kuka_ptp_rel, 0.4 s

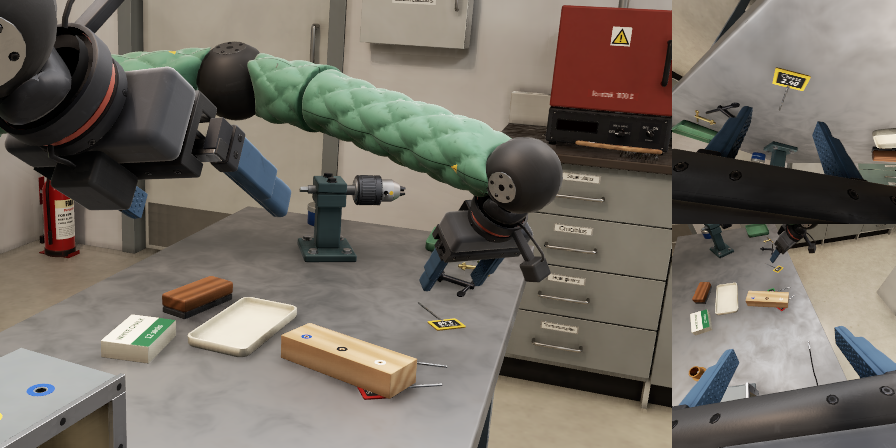R joints 69 42 -35 91 104 -84 136, 869 -224 281, 19 79 -58, 98 -11 17, 110. L joints 100 21 -111 51 -86 115 156, 972 305 72, -39 45 -81, -75 -66 0, 70. Torso joints 537. Camera 1117 -690 410, -29 92 -26, 95 32 5

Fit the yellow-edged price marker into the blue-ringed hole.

L: PTP_REL {A1 2.69, A2 2.04, A3 -8.34, A4 5.39, A5 5.81, A6 -5.85, A7 1.11}
L: GRIP(13.0)
